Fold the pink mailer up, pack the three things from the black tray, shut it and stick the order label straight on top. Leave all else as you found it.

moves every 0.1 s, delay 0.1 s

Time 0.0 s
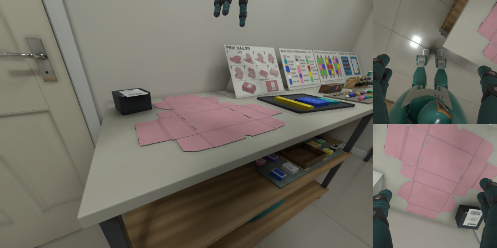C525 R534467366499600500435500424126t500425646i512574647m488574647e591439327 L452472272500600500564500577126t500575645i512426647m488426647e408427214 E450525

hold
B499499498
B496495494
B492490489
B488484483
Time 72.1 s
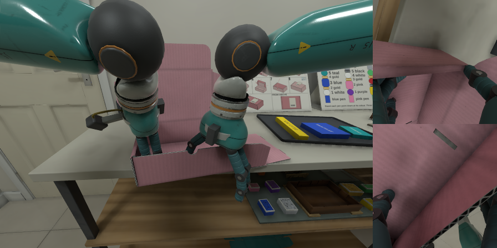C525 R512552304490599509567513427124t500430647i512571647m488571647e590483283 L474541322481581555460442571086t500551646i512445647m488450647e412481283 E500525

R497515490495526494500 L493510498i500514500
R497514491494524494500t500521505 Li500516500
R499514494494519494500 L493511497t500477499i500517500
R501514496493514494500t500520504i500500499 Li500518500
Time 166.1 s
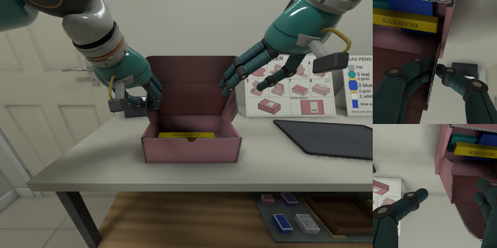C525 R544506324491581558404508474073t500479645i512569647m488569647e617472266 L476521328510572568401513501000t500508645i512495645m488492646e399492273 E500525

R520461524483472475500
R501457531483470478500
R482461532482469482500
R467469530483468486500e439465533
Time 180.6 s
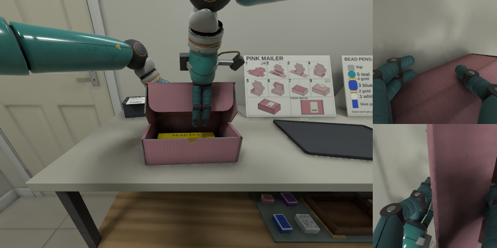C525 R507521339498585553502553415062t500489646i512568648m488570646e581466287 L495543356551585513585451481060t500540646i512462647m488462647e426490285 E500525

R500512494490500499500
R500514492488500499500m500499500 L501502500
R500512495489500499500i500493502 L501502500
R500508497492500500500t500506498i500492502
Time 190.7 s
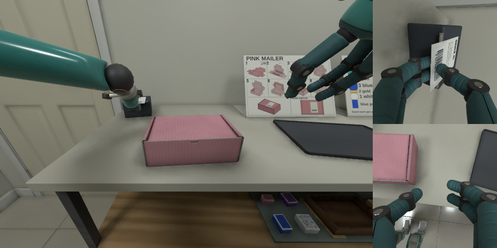C525 R553507308492585553599499517036t500473646i512526647m488526647e627449251 L446537387480550584489413549001t500510646i512492647m488492647e413484282 E500525

L500500500t500497499i500502499m500502499
Lt500491496i500506497m500506497
Lt500485492i500509495m500510494
Lt500484492i500510495m500511495
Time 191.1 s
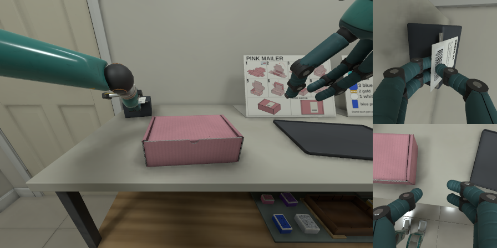C525 R553507308492585553599499517036t500473646i512526647m488526647e627449251 L446536387480550584489413549000t500508645i512494646m488494646e413484282 E500525

Lt500484492i500511495m500511495
L500500499
hold
hold
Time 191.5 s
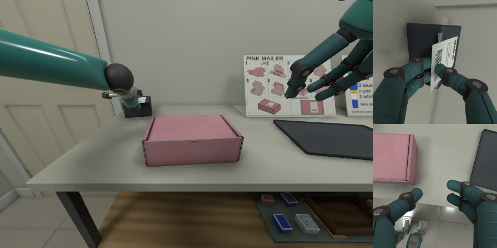C525 R553507308492585553599499517036t500473646i512526647m488526647e627449251 L446536387480550584489413549000t500508645i512494646m488494646e412484282 E500525

hold
hold
L500499499
L501493499
L501486498
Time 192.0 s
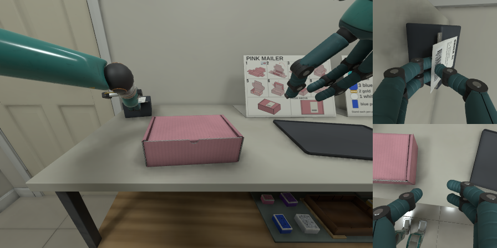C525 R553507308492585553599499517036t500473646i512526647m488526647e627449251 L446535387480550584489413549000t500507645i512495646m488495646e412484282 E500525

L501477495e492484500
L502469491e489479499
L503467485e486480497
L506472478e485483495
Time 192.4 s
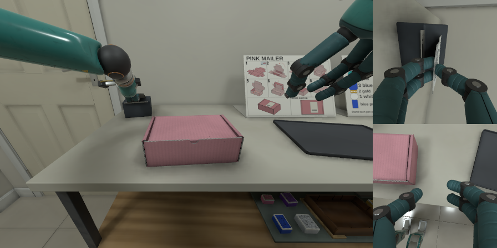C525 R553507308492585553599499517036t500473646i512526647m488526647e627448251 L447522381480550584489413549000t500507645i512495646m488495646e408476281 E500525

L515480471e488488496
L525487465499501499500e494493498
L535495459498502498500e501497501
L541495457498502499500
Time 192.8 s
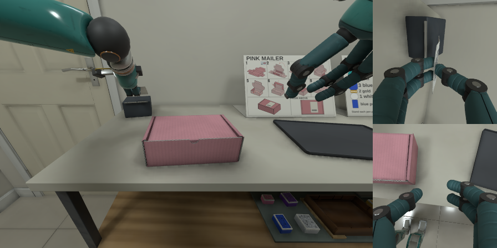C525 R553507308492585553599499517036t500473646i512526647m488526647e627449251 L459517365483552584488414550000t500507645i512495646m488495646e404473280 E500525

L545497456498503499500
L545497456498503499500
L544497455499503500500
L545498455500503501500e528503511
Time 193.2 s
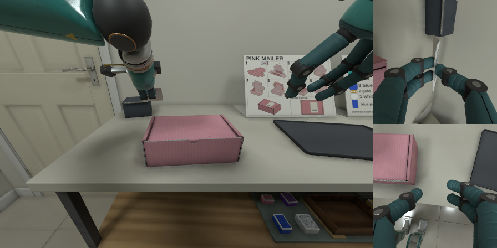C525 R553507308492585553599499517036t500473646i512526647m488526647e627448251 L478516346487553584490415552000t500507645i512495646m488495646e411474283 E500525

L545498455500503501500e535492513
L545497455500503500500e542476513
L545497455501503500500e550465512
L543498456502503501500e556462508
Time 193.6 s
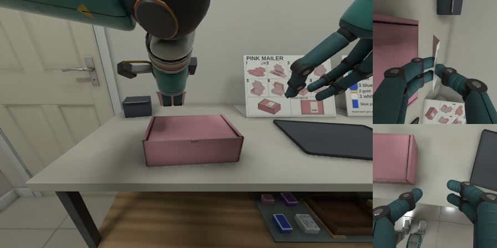C525 R553507308492585553599499517036t500473646i512526647m488526647e627448251 L498514326491552585493414551000t500507645i512495646m488495646e429465289 E500525

L536499462502503502500e553468503
L527498471501502501500e542475498
L515500484500501500500e524487498
hold
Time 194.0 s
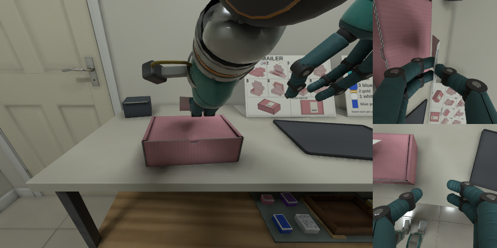C525 R553507308492585553599499517036t500473646i512526647m488526647e627449251 L507514316493550587496413549000t500507645i512495646m488495646e447455289 E500525

hold
hold
hold
hold
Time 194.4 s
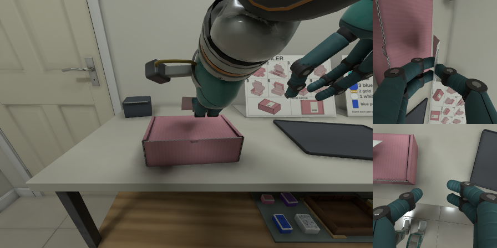C525 R553507308492585553599499517036t500473646i512526647m488526647e627448251 L508514316493550586496413550000t500507645i512495646m488495646e447455289 E500525

R490500510498501501500e490499515 L500501502e501496499
R479500522495502501500e479501530 L500502504e502493499
R470500533493503501500e469503541 L499503506e502492499
R465500539491503501500 L499503508e501493499
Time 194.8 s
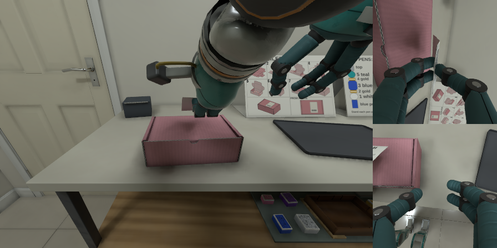C525 R545507316492588547599501514036t500473646i512526647m488526647e619449262 L507514318493550586496413550000t500507645i512495646m488495646e448453289 E500525

R462499541490503501500 L499503508e499496499
R461499541490503502500 L499502507
R459502538490502502500 L499503507
R456504535490501502500 L499503508
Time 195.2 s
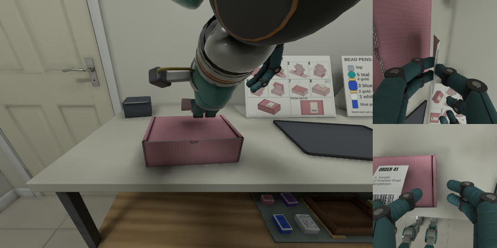C525 R525508335491595530599506510036t500473646i512526647m488526647e599452279 L507516321493550586496413550000t500507645i512495646m488495646e448452289 E500525

R453507527490501502500 L499503508
R452510519490501502500 L499503507
R457511513491501502500 L500502506
R467509509494500501500 L500501505500501500500
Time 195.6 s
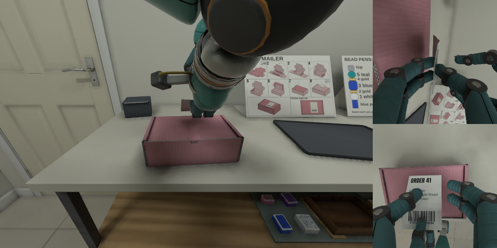C525 R508512341489598516599510508036t500473646i512526647m488526647e575456288 L507517324493550586496413550000t500507645i512495646m488495646e447453289 E500525

R483505505497500501500
hold
R500500500
hold
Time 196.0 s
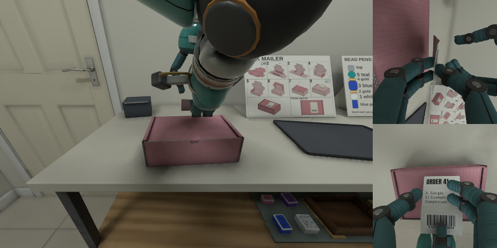C525 R503513342488598513599511508036t500473646i512526647m488526647e569457289 L507517325494550586496413550000t500507645i512495646m488495646e446453289 E500525

L500501501
L501504504500499500500
R499501500 L503507506
R493507499 L503510504
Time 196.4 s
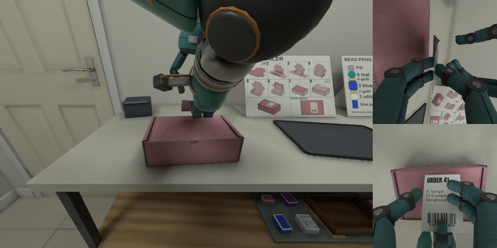C525 R503513342488598513599511507036t500473646i512526647m488526647e569457289 L507519326493550586496413550000t500507645i512495646m488495646e447454289 E500525

R487514498 L501512501
R490521498 L500514496
R497523500 L500514493
R501523500 L501513493
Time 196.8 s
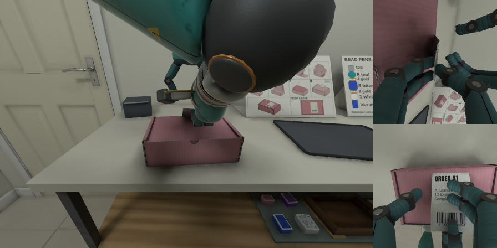C525 R499523342488598513599511507036t500473646i512526647m488526647e566462290 L508525325493550586496413550000t500507645i512495646m488495646e449459289 E500525

R500521500 L501511494
R499517500 L500510495i500509496m500511495e506505500
R500514500 L500509497
R501511500
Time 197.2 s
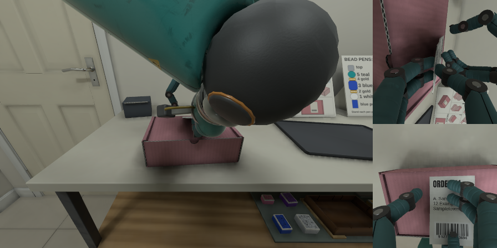C525 R499530342488598513599511507036t500473646i512526647m488526647e566466290 L508529323493550586496413550000t500507645i512495646m488495646e451461289 E500525

R501508500 L500501499
R501507499
R501507499
R501507500
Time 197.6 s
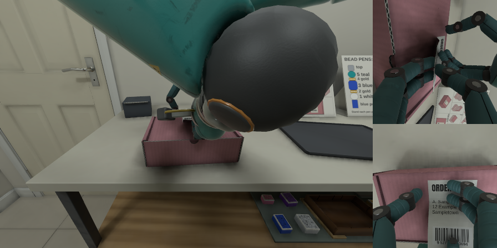C525 R500531342488598513599511507035t500473646i512526647m488524646e567467290 L508529323493550586496413550000t500507645i512495646m488494646e451461289 E500525

R500508500
R500508500500500500500
Rm500503502
R499507499m500504503
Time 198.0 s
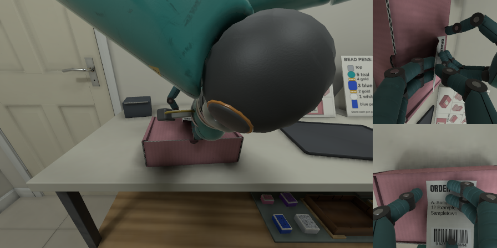C525 R500532342489598513599510507035t500473646i512526647m488523645e566467290 L508529323493550586496413550000t500507645i512495646m488494646e451461289 E500525

Rm500505503
hold
Rm500506504
L500499501
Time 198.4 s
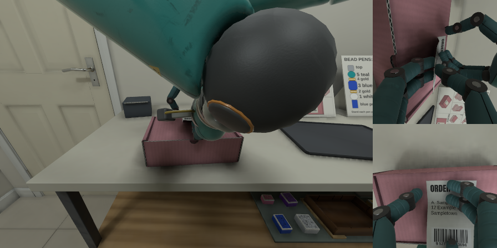C525 R500532342489598513599510507035t500473646i512526647m488524645e566467290 L508529323493550586496413550000t500507645i512495646m488494646e451461289 E500525

Rm500507504 L500498501
Rm500507504
L500499501
Rm500508504
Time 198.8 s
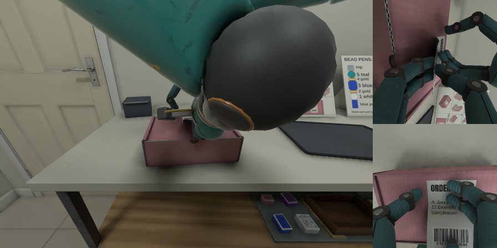C525 R500531342489598513599510507035t500473646i512526647m488524646e566467290 L508529323493550586496413550000t500507645i512495646m488494646e450461289 E500525

hold
Lt500493496i500505498m500506497
Rm500508504 L500498500t500501500i500501500m500501500
Rm500509504 L500497500500501500500t500502500i500498500m500498500
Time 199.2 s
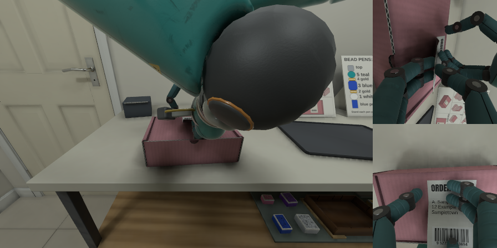C525 R500531342489598513599510507035t500473646i512526647m488524646e566467290 L508529323493550586496413550000t500508645i512495646m488494646e450461290 E500525

Rm500509503 L500496499500502500500t500502500i500497500m500497500
L499496499500507500500t500503500i500495500m500496500
Rm500510503 L499497498500513500500t500507500i500493499m500493499
L498497497500516500500i500492499m500493499
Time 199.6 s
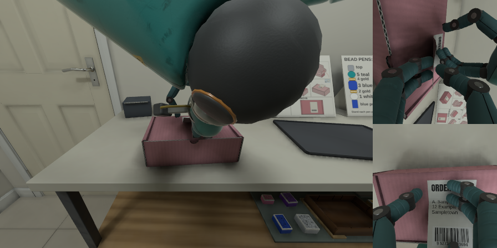C525 R499531342489598513599510507035t500473646i512526647m488525647e566467290 L508527323502550587501413550006t500512645i512488647m488489647e446458290 E500525

R501509500 L498498496500518500500t500505500i500493499m500493500
Rm500510503 L498499495500517501500i500496499m500495500e478487498
L498499494500515501500m500498501e481488498
L499499493500512500500i500501498m500501500e486490498
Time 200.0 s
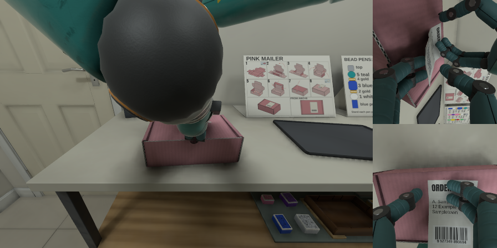C525 R499531342489599513599510507036t500473646i512526647m488525647e566467290 L508527321523549584514413548019t500516645i512479648m488482646e436454289 E500525

Rm500511503 L500500490499507500500i500503498m500502500e494492499
L500498489i500504499e502494499
L500499490500499500500i500503500e506498500
L501500490500496500500i500502501m500501500
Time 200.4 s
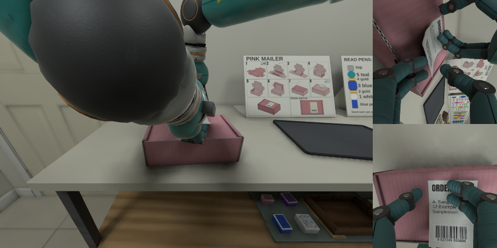C525 R499531342489598513599510507036t500473646i512526647m488525646e566467290 L508526316527550582516413547016t500516645i512483646m488483646e436452289 E500525

Rm500511503 L502499489499493500500
L503498488500491500500
L503498488500490500500
L502499491500492500500
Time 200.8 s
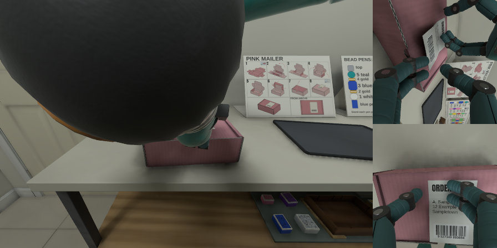C525 R499531342489598513599510507036t500473646i512526647m488525646e566467290 L508526311518550585510413549016t500516645i512484647m488484646e443454289 E500525

Rm500512503
L500500500
hold
hold
hold
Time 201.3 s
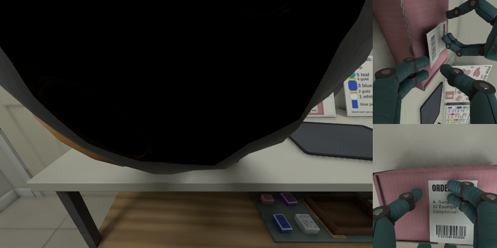C525 R499531342489598513599510507036t500473646i512526647m488526646e566467290 L508525310515550585508413549016t500516645i512484647m488484646e445455290 E500525

hold
L501502502
hold
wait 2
R500500502t500499500i500502500m500514503 L490497500500498500500
